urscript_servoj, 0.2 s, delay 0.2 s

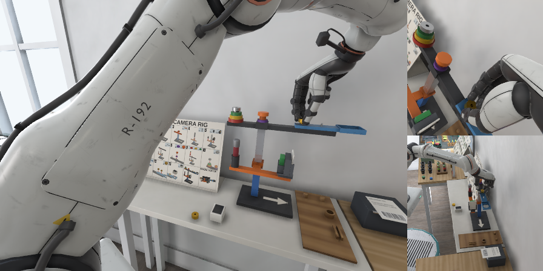R joints 19 32 58 8 93 -99, 727 -84 356, -2 3 -100, 66 75 1, 13, tips 27 48 177, 29 87 178, 6 78 177, -14 59 88, -31 57 79. Torso joints 472. Camera 74 -211 481, 72 62 -31, 65 -76 1
servoj([0.3314, 0.5635, 1.0152, 0.1456, 1.6197, -1.7295])
rq_move(230)
set_thumb([0.027, 0.048, 0.177])
set_index([0.029, 0.087, 0.178])
set_middle([0.006, 0.078, 0.177])
set_ring([-0.014, 0.059, 0.088])
set_little([-0.031, 0.057, 0.079])
set_torso([0.472])

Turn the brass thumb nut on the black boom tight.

servoj([0.3309, 0.5631, 1.0162, 0.1457, 1.6197, -1.7285])
rq_move(219)
set_thumb([0.031, 0.045, 0.176])
set_index([0.029, 0.092, 0.178])
set_middle([0.000, 0.080, 0.178])
set_little([-0.030, 0.057, 0.079])
